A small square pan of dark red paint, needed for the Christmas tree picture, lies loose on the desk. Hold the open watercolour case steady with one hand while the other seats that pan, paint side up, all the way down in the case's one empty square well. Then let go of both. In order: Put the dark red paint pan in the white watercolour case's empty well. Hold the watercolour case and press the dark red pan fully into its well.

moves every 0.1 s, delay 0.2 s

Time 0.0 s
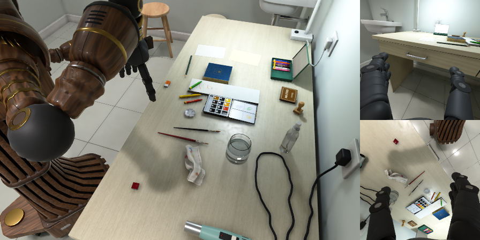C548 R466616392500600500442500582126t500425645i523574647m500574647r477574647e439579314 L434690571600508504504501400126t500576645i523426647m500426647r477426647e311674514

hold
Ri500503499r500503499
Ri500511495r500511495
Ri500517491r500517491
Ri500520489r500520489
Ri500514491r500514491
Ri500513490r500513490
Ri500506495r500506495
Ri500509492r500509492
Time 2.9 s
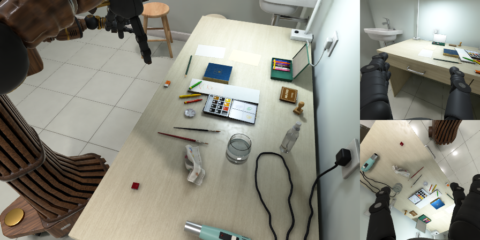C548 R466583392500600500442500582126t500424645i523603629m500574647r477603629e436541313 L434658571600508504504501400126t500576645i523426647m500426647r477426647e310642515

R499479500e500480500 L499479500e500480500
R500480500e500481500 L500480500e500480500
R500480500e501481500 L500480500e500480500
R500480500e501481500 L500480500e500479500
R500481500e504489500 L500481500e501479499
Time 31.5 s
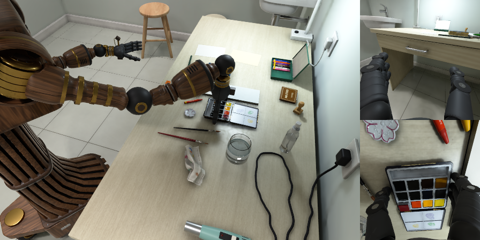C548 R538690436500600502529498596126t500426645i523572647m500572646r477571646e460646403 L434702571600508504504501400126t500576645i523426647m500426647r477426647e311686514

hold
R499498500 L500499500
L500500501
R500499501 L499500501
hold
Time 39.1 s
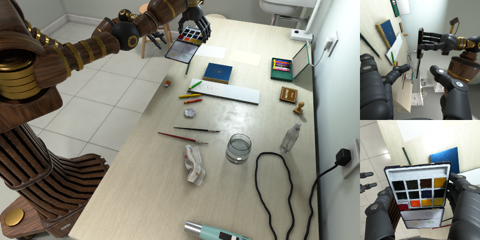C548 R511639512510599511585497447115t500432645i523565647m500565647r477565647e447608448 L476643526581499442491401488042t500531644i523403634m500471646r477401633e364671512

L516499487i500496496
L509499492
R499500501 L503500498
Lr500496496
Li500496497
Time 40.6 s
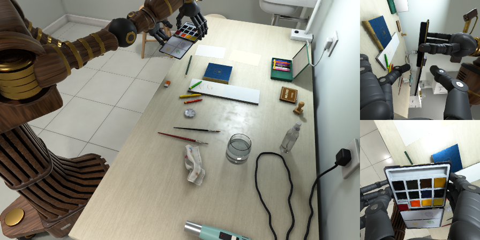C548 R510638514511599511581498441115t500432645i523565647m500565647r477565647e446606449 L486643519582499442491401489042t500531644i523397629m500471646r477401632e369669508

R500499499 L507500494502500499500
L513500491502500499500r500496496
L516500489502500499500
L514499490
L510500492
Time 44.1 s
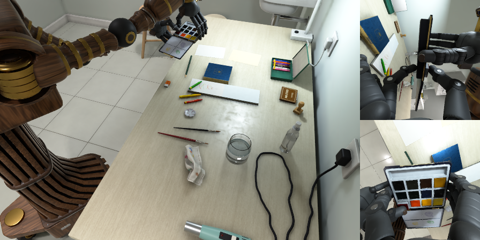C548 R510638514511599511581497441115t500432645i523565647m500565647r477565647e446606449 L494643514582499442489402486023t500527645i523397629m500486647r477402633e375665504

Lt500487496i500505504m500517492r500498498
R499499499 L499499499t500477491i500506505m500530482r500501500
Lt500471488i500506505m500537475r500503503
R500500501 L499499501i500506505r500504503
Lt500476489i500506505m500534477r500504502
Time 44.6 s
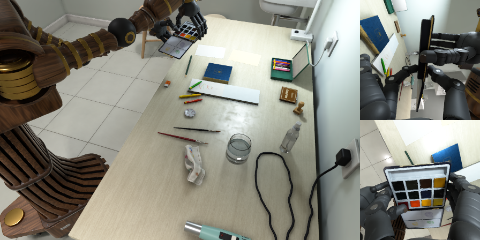C548 R509638513511599511581498441115t500431645i523564647m500564647r477564647e446606449 L494643513582500442489402486012t500522643i523401632m500492644r477405636e375665504

Lt500477490i500507505r500504503
Li500507504r500505503
Li500507504r500507504
Li500507504m500535476r500504502
L500499499i500507504r500504502
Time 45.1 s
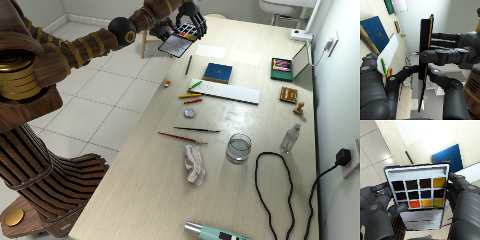C548 R509638514511599511581498441115t500431645i523564647m500564647r477564647e446606449 L494643513582500442489402486009t500519643i523412640m500492644r477413641e375665504

Li500507504r500504502
Li500506503r500505502
Lr500504502
Li500503501r500504502
L498498500r500503501
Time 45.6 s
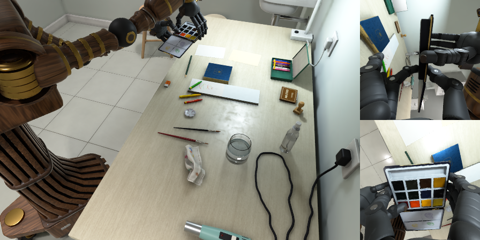C548 R509638514510599511581498441115t500431645i523564647m500564647r477564647e446606449 L494643513582500442489402486009t500519643i523420644m500492644r477419644e376665504

L500499499
hold
hold
hold
hold
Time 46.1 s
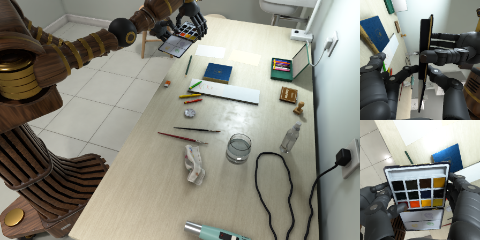C548 R510638514510599511581498441115t500431645i523564647m500564647r477564647e446606449 L495643513582500442489402486009t500519643i523422645m500492644r477422645e376665504

hold
hold
R499500501 L498499501
hold
L498498500
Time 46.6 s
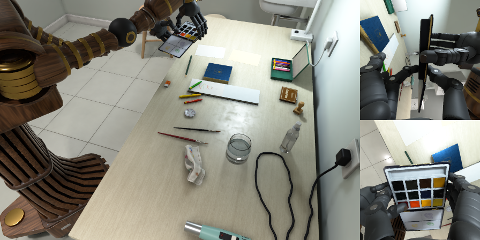C548 R510638514510599511581498441115t500431645i523564647m500564647r477564647e446606449 L495643513582500442489402486009t500519643i523422645m500492644r477422645e376665504

Ri500494502
R500500500 L499499501
R500500501 Lt500477489
hold
hold
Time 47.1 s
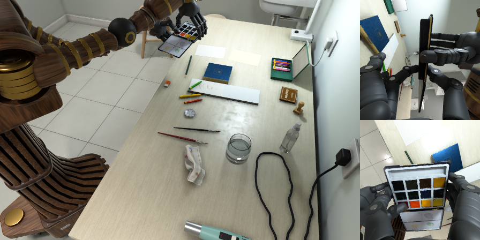C548 R509638514510599511581498441115t500431645i523564648m500564647r477564647e446606449 L494643513582500442489402486009t500519643i523422645m500492644r477422645e375665504

hold
R500500499
hold
hold
hold
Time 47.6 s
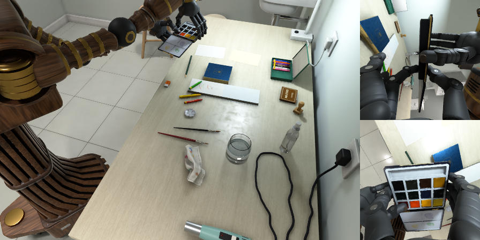C548 R509638514511599511581498441115t500431645i523564648m500564647r477564647e446606449 L494643513582500442489402486009t500519643i523422645m500492644r477422645e375665504

hold
hold
L500499500
hold
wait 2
R499498499
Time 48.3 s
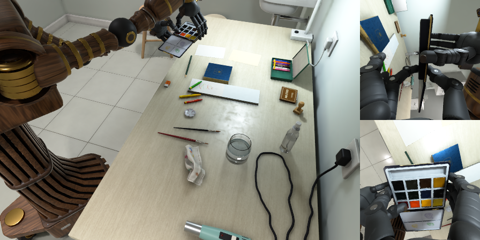C548 R510638514510599511581498441115t500431645i523564648m500564647r477564647e446606449 L495643514582500442489402486009t500519643i523422645m500492644r477422645e376665504

R500499499 L499499499m500535477
R501501499
R501501499
L500499500
L499498500m500535476
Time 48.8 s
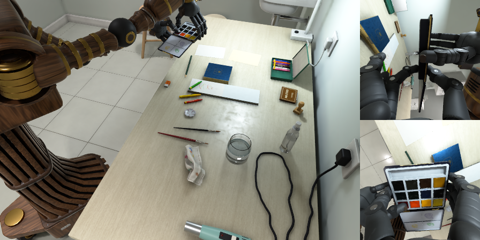C548 R509638514511599511581498441115t500431645i523564648m500564647r477564647e446606449 L494643513582500442489402486009t500519643i523422645m500492645r477422645e375665504

hold
hold
L499499501498500501500
L498499501496500502500
R499499500 L498499500498501498500
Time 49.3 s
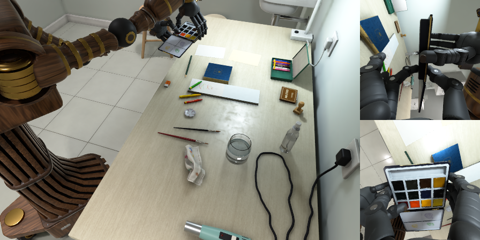C548 R509638514511599511581498441115t500431645i523564648m500564647r477564647e446606449 L494643513582499442490401487009t500519643i523422645m500492645r477422645e376665504

L499499500501501494500
L499499500504500495500
L499498500507499499500
L499498501505499504500
R500500501 L499498501500499506500
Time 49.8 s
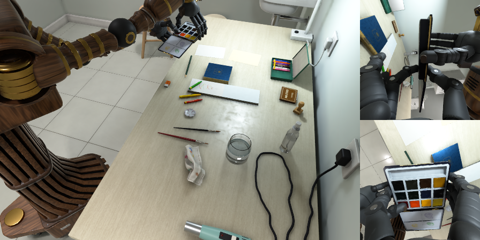C548 R509638513511599511581498441115t500431645i523564648m500564647r477564647e446606449 L494643513581499442486402483009t500519643i523422645m500492645r477422645e376665504

L499499500498500503500
L499499499497501498500
Ri500495501
hold
L499499500500500499500
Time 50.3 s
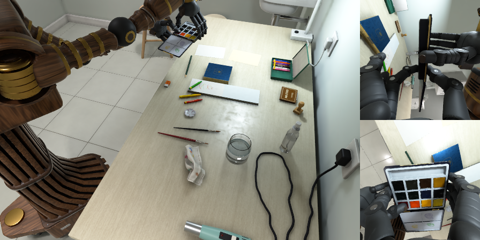C548 R509638514511599511581498441115t500431645i523564648m500564647r477564647e446606449 L494643513581500442490402486009t500519643i523422645m500492645r477422645e376665505

L499499499
hold
hold
L498498499
R500499499
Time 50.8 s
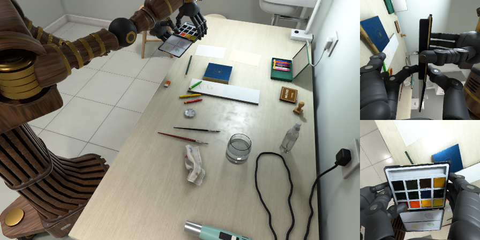C548 R509638514510599511581498441115t500431645i523564648m500564647r477564647e446606449 L494643514581500442489402486009t500519643i523422645m500492645r477422645e375665505

R501500499
R501500499 Lt500486495m500523488
Lt500498499m500504498
Lt500501500m500499500
L499499500t500502500m500498500
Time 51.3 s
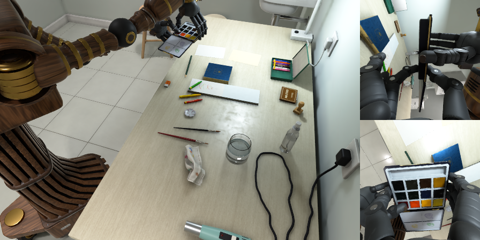C548 R510638514511599511581498441115t500431645i523564648m500564647r477564647e446606449 L494643513581499442489402486010t500519643i523422645m500491645r477422645e376665505

Lt500504500m500498500
Lt500507501i500495498m500492500r500495498
Lt500511501i500487493m500483500r500486492
R498497500 L498498500t500508501i500486492m500483500r500483491
Lt500503501i500484490m500490501r500484490
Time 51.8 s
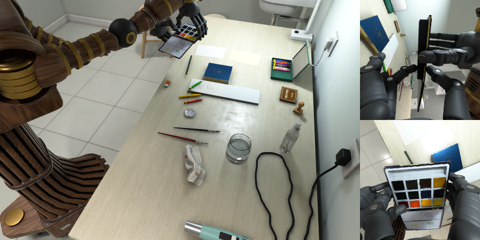C548 R510638513511599510581498441115t500431645i523564648m500564647r477564647e446607449 L495643513581499441489402486025t500525644i523418643m500482646r477418643e376665504

Li500488491r500487491
Lt500500501i500490492r500494495
Li500494495
R499499500 Lr500496497
Li500498498
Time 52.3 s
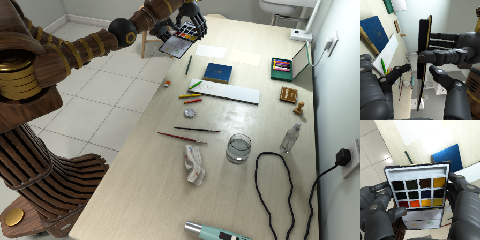C548 R509638514511599511581497441115t500431645i523564648m500564647r477564647e446606449 L494643513581499442489402486039t500529645i523400631m500472646r477400632e376665505

L497500501
R500499499 L494500503r500499499
L489500507r500498498
L484499511i500499500
L481499512
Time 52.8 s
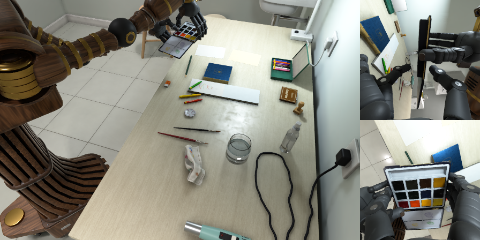C548 R510638514511599511581497441115t500431645i523564648m500564647r477564647e446606449 L492643515581499442489402486039t500529645i523398629m500472646r477399631e374666506

L484499511
L490499507
L496499503
hold
hold
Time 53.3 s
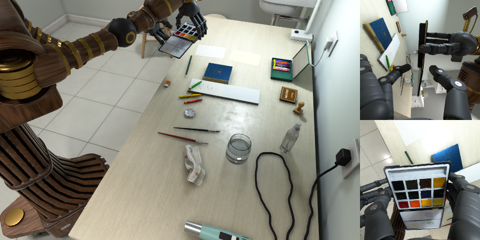C548 R510638514511599511581497441115t500431645i523564648m500564647r477564647e446606449 L485643520581499442489402486039t500529645i523397629m500472646r477399631e369669509

hold
L498498499
Rt500518503i500496500m500489502 L500499499
R503501497500498500500 L498500502
R505503493500495500500 L493500505
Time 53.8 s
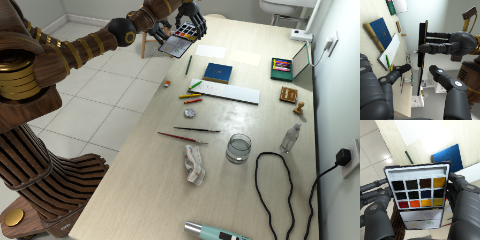C548 R509638514511599511581497441115t500431645i523564647m500564647r477564647e446606449 L485643520581499442489402486039t500529645i523397629m500472646r477399631e369669509

R508506488499491500500 L486500509
R510508485499488500500 L481499513
R512510481499486500500 L482500512
R513512480499484500500 L486500510
R514512478499483500500 L492499505
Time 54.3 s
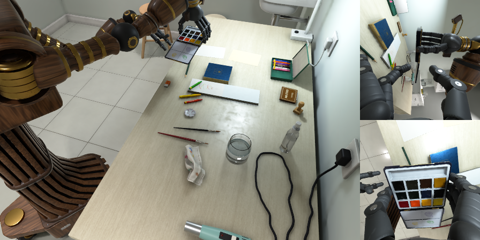C548 R514641508509599511589497454115t500431645i523565647m500564647r477564647e448609446 L479643524581499442489402486039t500529645i523397629m500472646r477399631e365670511

R514512477499484499500
R514511476499484499500
R512511476499483499500 L499500499
R511510476498483499500
R511511477498484498500
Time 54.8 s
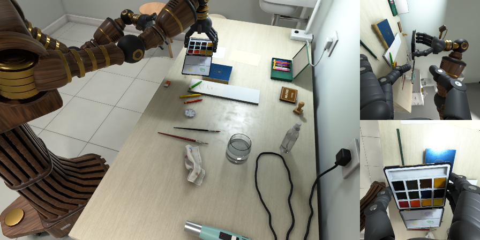C548 R522648496507599512599495484115t500432645i523565647m500564647r477564647e453617440 L476643526581499441489402486039t500529645i523397629m500472646r477399631e362672514

R511511478499484498500
R511511476499484499500
R510510475498483499500
R509510475498483498500
R508510475498484498500
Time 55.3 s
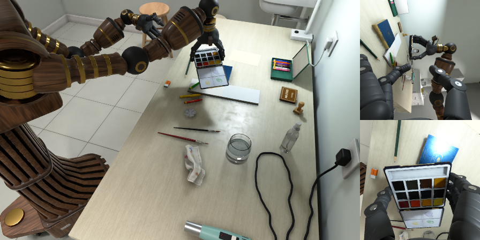C548 R529655482506599511598492519115t500432645i523565647m500564647r477564647e457625431 L476643526581499442489402486039t500529645i523397629m500472646r477399631e362672514

R507510475498484499500
R507509474498484499500 L500499499
R507508474498484498500
R507508474498484498500
R506508476498483498500
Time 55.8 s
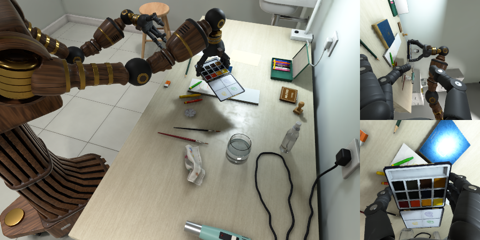C548 R533661468505599510587490549115t500432645i523565647m500564647r477564647e460632423 L476643526581499442489402486039t500529645i523397629m500472646r477399631e363672514

R504507475498483498500
R504506475498484498500
R505507474498484499500
R505507475497484499500i500494501 L501500500
R504507475497484498500
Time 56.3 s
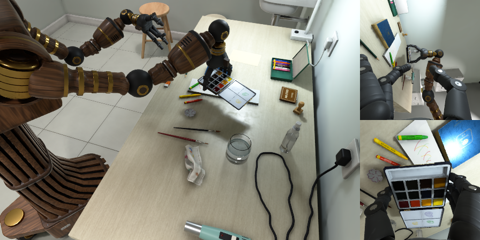C548 R536666455506599508567490574115t500432645i523565647m500564647r477564647e461638414 L476643526581499442489402486039t500529645i523397629m500472646r477399631e362671513

R502505476497484498500
R501505476497484498500
R501505477497484499500
R501513479497485500500
R501520482497487501500
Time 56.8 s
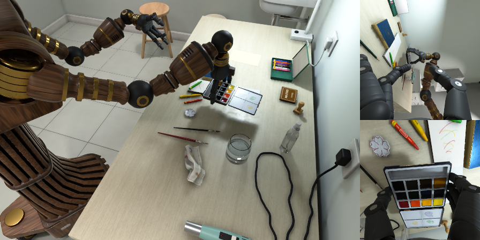C548 R538670441507600505540493591115t500431645i523565646m500564647r477564647e461643406 L476643526581499442489402486039t500529645i523397629m500472646r477399631e362672514

R500527489498492502500
R500529496499497503500 L499499500
R500526500499499503500
R500519502499500502500
R500513502 L499500501
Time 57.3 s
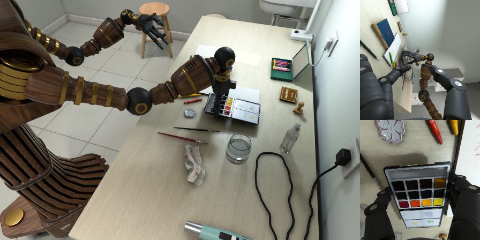C548 R538684436502600502528497596115t500431645i523565646m500564647r477564647e460645403 L476643526581499442489402486039t500529645i523397629m500472646r477399631e362672514

R499509501
R499506499500500500500
R500504499
hold
hold
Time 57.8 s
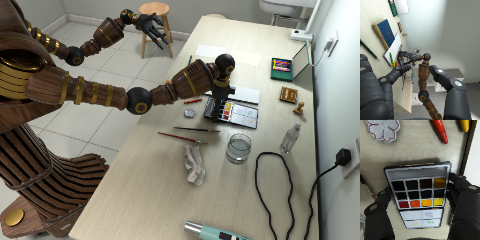C548 R539689436501600502528498596115t500431645i523565646m500564647r477564647e460646403 L476643526581499442489402486039t500529645i523397629m500472646r477399631e362672514

R499499499 L500499499
hold
hold
hold
R499499500
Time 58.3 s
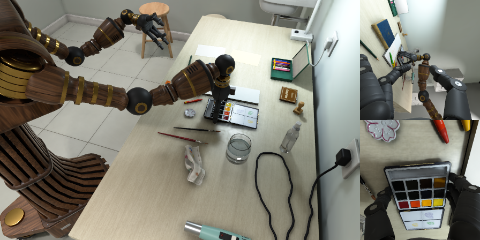C548 R539690436501600502528498596115t500431645i523565646m500564647r477564647e460646403 L476643526581499442489402486039t500529645i523397629m500472646r477399631e362672514

R499499501
L500500498
hold
R500499499
L500499500
